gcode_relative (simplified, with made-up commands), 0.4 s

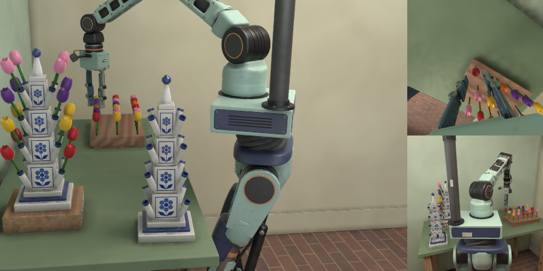R 595 -252 174, -1 0 -100, 92 -40 -1, 42. Base. Camera -146 1579 643, 17 -94 -29, -98 -19 3

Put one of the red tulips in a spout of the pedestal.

G91 G1 X1.1 Y0.6 Z-7.7
